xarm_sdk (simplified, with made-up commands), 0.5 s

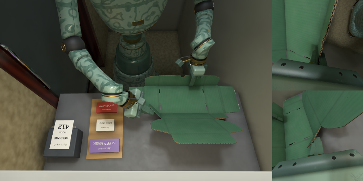R 553 -70 907, 32 63 -71, 89 -45 0, 0. L 458 172 873, 31 -9 -95, -91 27 -32, 3. Base. Camera 761 -179 1597, -42 10 -90, 28 96 -2
right.set_servo_cartesian([553.4, -70.5, 906.7, 180.0, -44.9, 63.0])
right.set_gripper_position(0)
left.set_servo_cartesian([457.7, 172.5, 873.4, -161.2, 0.0, -106.9])
left.set_gripper_position(25)
base.move(0.0, 0.0, 0.0)

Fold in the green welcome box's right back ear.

right.set_servo_cartesian([564.8, -10.8, 910.6, 180.0, -44.8, 63.0])
left.set_servo_cartesian([458.2, 172.5, 872.9, -161.7, -0.2, -106.8])
left.set_gripper_position(44)
base.move(0.1, 0.0, 0.0)
